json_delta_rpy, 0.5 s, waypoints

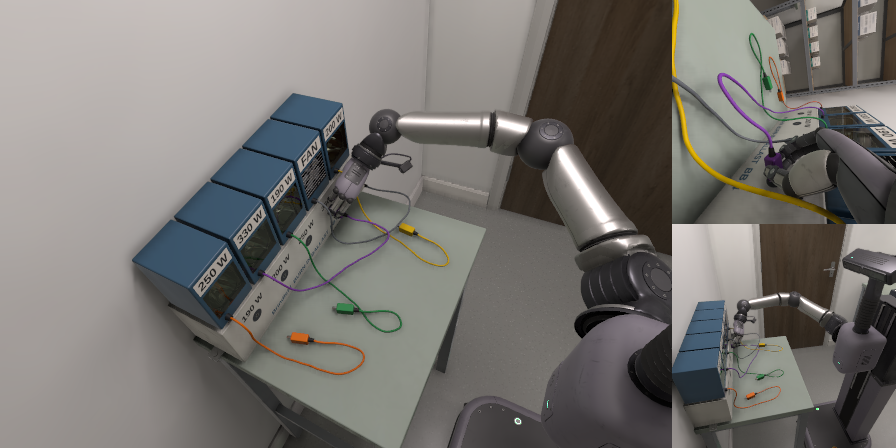R 595 -191 927, 49 17 -86, -10 99 14, 10, tips 20 33 103, 18 57 106, 5 54 105, -8 36 48. Base. Camera 248 286 1579, 39 -51 -77, -87 -47 -13

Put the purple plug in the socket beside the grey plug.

{"arm": {"position": {"x": -20.4, "y": 5.5, "z": 33.8}, "rotation": {"roll": -0.1, "pitch": 1.9, "yaw": -5.8}, "grip": 0.38, "thumb": {"thumb_x": -8.1, "thumb_y": -14.8, "thumb_z": 1.6}, "index": {"index_x": 1.7, "index_y": 3.9, "index_z": -0.2}, "middle": {"middle_x": 0.8, "middle_y": 7.0, "middle_z": 0.4}, "ring": {"ring_x": 0.0, "ring_y": -2.1, "ring_z": 7.2}}, "base": {"forward": -0.1, "left": -0.1, "turn_left": 0.0}}
